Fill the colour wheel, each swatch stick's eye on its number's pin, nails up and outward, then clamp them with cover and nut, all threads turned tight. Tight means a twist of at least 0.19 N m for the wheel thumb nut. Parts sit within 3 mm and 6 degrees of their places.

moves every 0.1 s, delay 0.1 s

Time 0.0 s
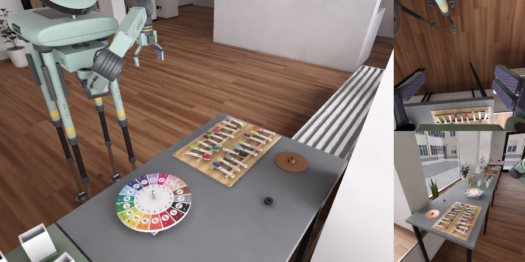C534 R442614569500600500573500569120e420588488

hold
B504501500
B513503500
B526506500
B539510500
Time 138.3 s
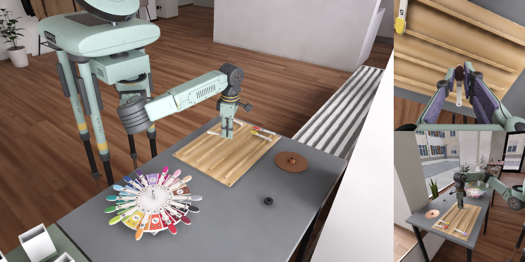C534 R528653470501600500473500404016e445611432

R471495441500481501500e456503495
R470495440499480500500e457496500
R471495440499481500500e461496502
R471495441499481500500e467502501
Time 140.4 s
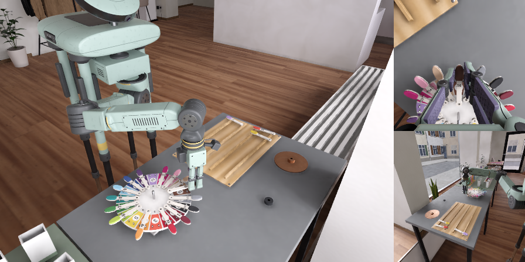C534 R498655408500600500535500406016e412610433

R501507501
R500506500
R500504500
R500503500501499501510
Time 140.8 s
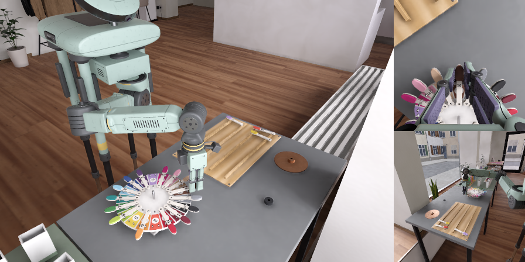C534 R498657408500600500535500406016e412612433

R500502500501499501506
R500501500500500500500
hold
hold
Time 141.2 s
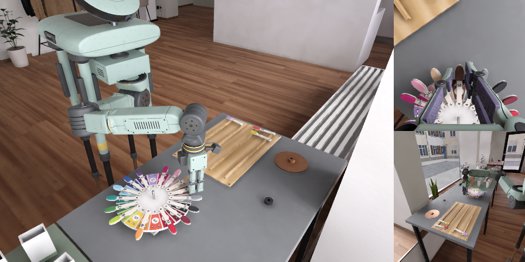C534 R498658408499600500535501406022e413612433

hold
R500499500
R500497500
R500493500
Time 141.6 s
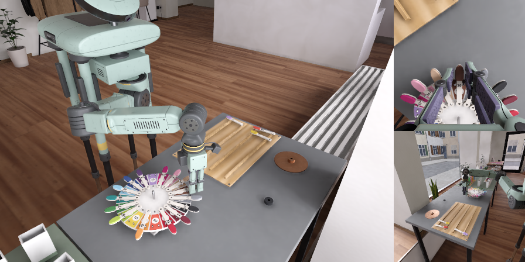C534 R498658408500600500535500406023e412612433

R501490501
R504487505500501500500
R508485510500502500500
R514485519500504500500
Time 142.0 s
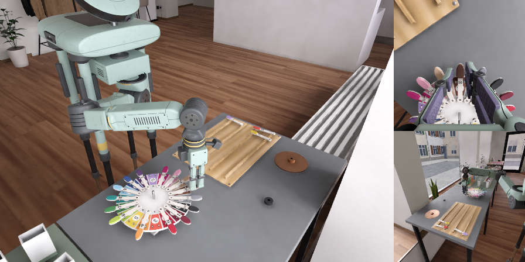C534 R499653409500600500534500406023e413610433

R520488528500507500500
R527493538500512500500
R532497545500515500500
R535501550500518500500
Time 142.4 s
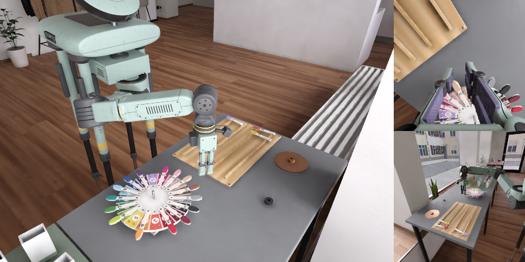C534 R508649422500600500522500403023e419605434

R537504553500520500500
R538505553501521500500e537498500
R538505554501521500500e542503500
R539506554500521499500e544500503
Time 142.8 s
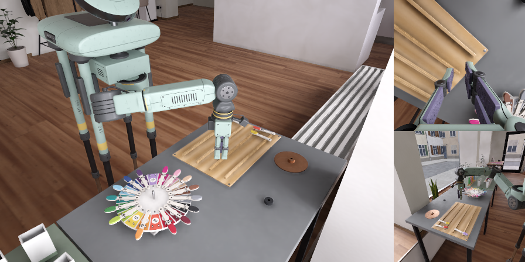C534 R523651444499600500494500400023e432601435

R538505554500521499500e546505504
R538504554500522499500e549504508
R538505554501521500500e549498514
R538505553500521500500e551503516
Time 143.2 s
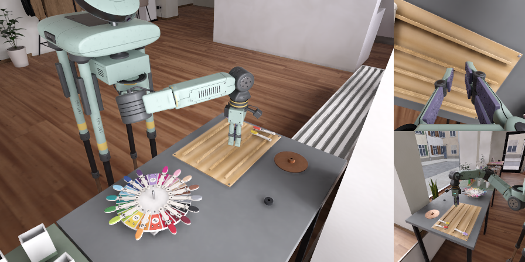C534 R539653466500600500465500406023e451603436

R537505553500520499500e551509517
R535507549500518499500
R533508546500516499500
R527509539500512499500
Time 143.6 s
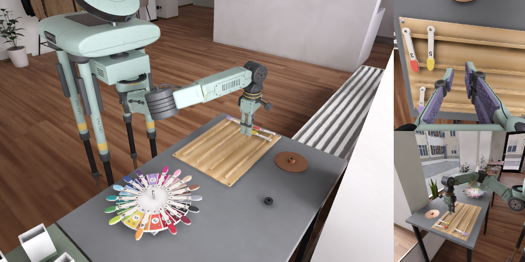C534 R554655487499600500441499419023e472604444

R522511530500508499500
R514511519
R509510513501502500500
R504507506
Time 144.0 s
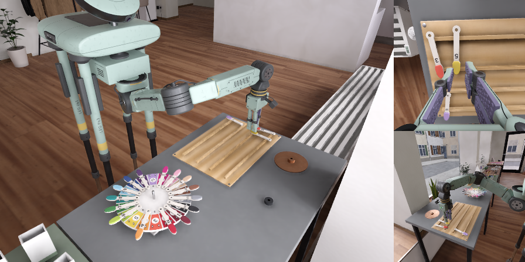C534 R562659499500600499433499425023e484604452

R502504502
R500502500500500499500
hold
hold
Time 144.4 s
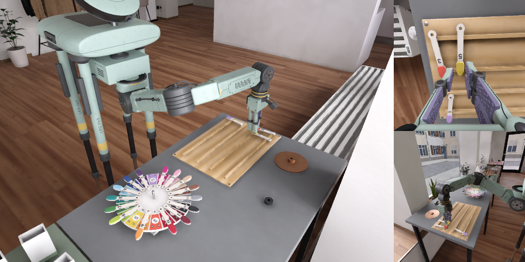C534 R563661500500600500433500426023e486605453

hold
R500501499
R500503499
R500505499
R500507500
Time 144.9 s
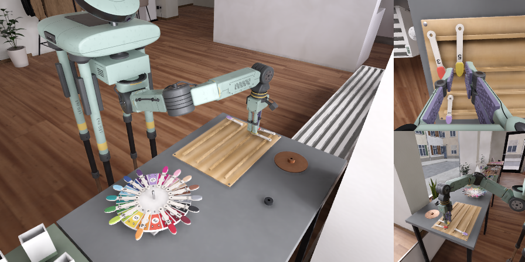C534 R563662499500600500433500426023e485605452

R500508499
R500508499
R500506499
R500503500
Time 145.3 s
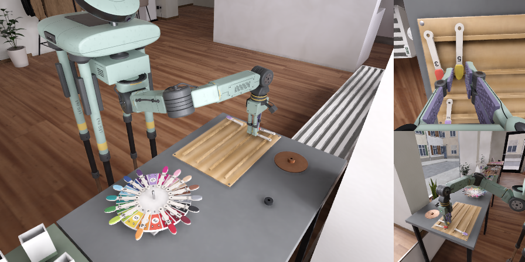C534 R563665499500600500433500426023e485606452

hold
R500501500500500500489
hold
hold
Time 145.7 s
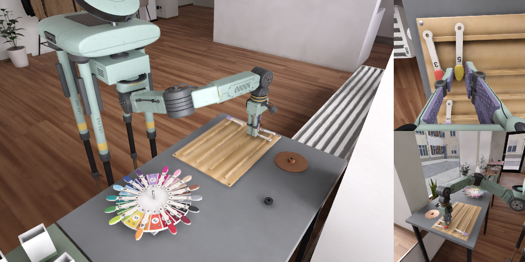C534 R563666499500600500433500426022e485607452

hold
hold
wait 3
R500498500
R500496500
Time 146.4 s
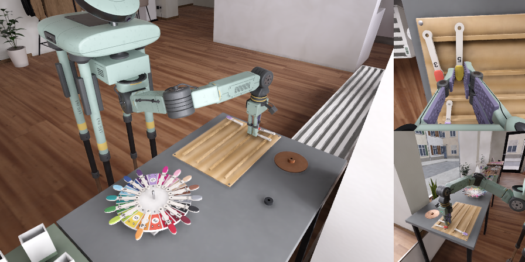C534 R563666499500600500433500426016e485607452

R500492500
R499489500
R497484497500499500500
R494480492500498500500
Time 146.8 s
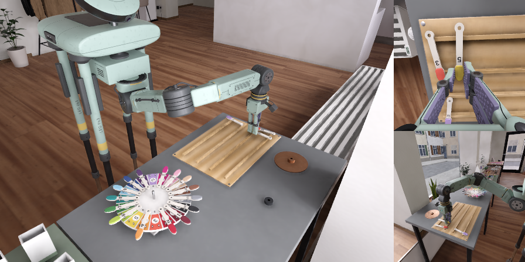C534 R562663499500600500433500426016e485606452

R488476485500496500500
R481475478500494500500
R474478470500491500500
R468482463500487501500
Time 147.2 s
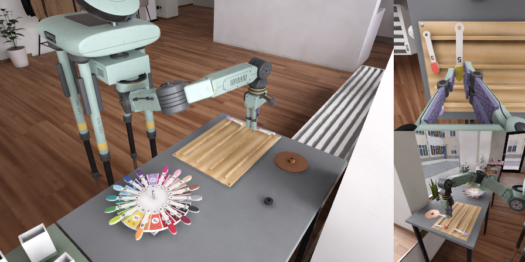C534 R558654494501600500437501422016e479602449

R462488456500483501500
R459493452500481501500e454510474
R458496450500480501500
R456497448500478501500
